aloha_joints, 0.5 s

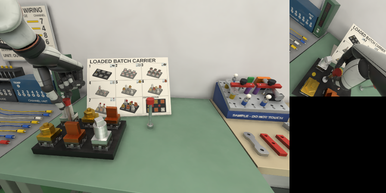R joints 17 -14 118 6 47 -42, 545 -77 981, 2 -1 -100, 100 5 2, 11, tips 17 45 177, 25 91 178, 9 63 99, -14 58 88, -31 58 79. Torso joints 361. Base. Camera 160 -420 1180, 91 13 -40, 14 -99 -1
[0.289, -0.238, 2.062, 0.099, 0.814, -0.725, 0.08, 0.017, 0.045, 0.177, 0.025, 0.091, 0.178, 0.009, 0.063, 0.099, -0.014, 0.058, 0.088, -0.031, 0.058, 0.079, 0.361, 0.000, 0.000, 0.000]

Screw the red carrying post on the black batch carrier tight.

[0.288, -0.238, 2.062, 0.097, 0.814, -0.723, 0.13, 0.016, 0.041, 0.177, 0.027, 0.096, 0.178, 0.009, 0.063, 0.099, -0.014, 0.058, 0.088, -0.030, 0.058, 0.079, 0.361, 0.000, 0.000, 0.000]
